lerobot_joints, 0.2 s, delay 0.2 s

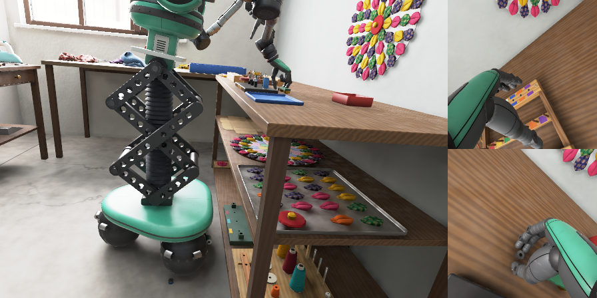R joints 93 1 -108 81 49 -70 95, 523 118 815, 0 0 -100, 100 -1 0, 23, tips 15 28 124, 24 66 125, 6 66 125, -10 40 66, -21 39 60. L joints 30 58 13 117 60 -100 16, 468 392 1051, 0 0 -100, -100 0 0, 96, tips 15 12 123, 21 -106 124, 4 -106 125, -13 -107 122, -28 -104 102. Torso joints 231. Base. Camera 119 -1169 916, 12 94 -31, 99 -10 9
{"right_j1.pos": 93.3, "right_j2.pos": 1.1, "right_j3.pos": -108.1, "right_j4.pos": 81.1, "right_j5.pos": 48.7, "right_j6.pos": -70.2, "right_j7.pos": 95.2, "right_grip.pos": 24, "right_thumb_x.pos": 15.1, "right_thumb_y.pos": 27.8, "right_thumb_z.pos": 124.0, "right_index_x.pos": 23.8, "right_index_y.pos": 66.1, "right_index_z.pos": 125.1, "right_middle_x.pos": 5.9, "right_middle_y.pos": 66.2, "right_middle_z.pos": 124.9, "right_ring_x.pos": -9.6, "right_ring_y.pos": 40.1, "right_ring_z.pos": 66.0, "right_little_x.pos": -21.3, "right_little_y.pos": 39.1, "right_little_z.pos": 59.7, "left_j1.pos": 29.9, "left_j2.pos": 58.2, "left_j3.pos": 13.0, "left_j4.pos": 116.6, "left_j5.pos": 60.5, "left_j6.pos": -99.6, "left_j7.pos": 16.1, "left_grip.pos": 100, "left_thumb_x.pos": 15.0, "left_thumb_y.pos": 12.0, "left_thumb_z.pos": 123.1, "left_index_x.pos": 21.1, "left_index_y.pos": -105.7, "left_index_z.pos": 124.2, "left_middle_x.pos": 3.9, "left_middle_y.pos": -106.2, "left_middle_z.pos": 125.3, "left_ring_x.pos": -12.6, "left_ring_y.pos": -106.9, "left_ring_z.pos": 121.5, "left_little_x.pos": -28.2, "left_little_y.pos": -104.4, "left_little_z.pos": 102.2, "t1.pos": 231.3, "forward.pos": 0.0, "left.pos": 0.0, "turn_left.pos": 0.0}

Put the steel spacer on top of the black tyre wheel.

{"right_j1.pos": 93.3, "right_j2.pos": 1.1, "right_j3.pos": -108.2, "right_j4.pos": 81.1, "right_j5.pos": 48.6, "right_j6.pos": -70.1, "right_j7.pos": 95.2, "right_grip.pos": 16, "right_thumb_x.pos": 15.3, "right_thumb_y.pos": 31.8, "right_thumb_z.pos": 124.0, "right_index_x.pos": 23.8, "right_index_y.pos": 62.1, "right_index_z.pos": 125.1, "right_middle_x.pos": 5.9, "right_middle_y.pos": 62.2, "right_middle_z.pos": 124.8, "right_ring_x.pos": -9.6, "right_ring_y.pos": 40.0, "right_ring_z.pos": 66.0, "right_little_x.pos": -20.6, "right_little_y.pos": 39.2, "right_little_z.pos": 59.7, "left_j1.pos": 29.9, "left_j2.pos": 58.2, "left_j3.pos": 13.0, "left_j4.pos": 116.6, "left_j5.pos": 60.5, "left_j6.pos": -99.5, "left_j7.pos": 16.1, "left_grip.pos": 100, "left_thumb_x.pos": 15.0, "left_thumb_y.pos": 12.0, "left_thumb_z.pos": 123.1, "left_index_x.pos": 21.1, "left_index_y.pos": -105.7, "left_index_z.pos": 124.2, "left_middle_x.pos": 3.9, "left_middle_y.pos": -106.2, "left_middle_z.pos": 125.3, "left_ring_x.pos": -12.6, "left_ring_y.pos": -106.9, "left_ring_z.pos": 121.5, "left_little_x.pos": -28.2, "left_little_y.pos": -104.4, "left_little_z.pos": 102.2, "t1.pos": 231.3, "forward.pos": 0.2, "left.pos": 0.0, "turn_left.pos": 0.0}
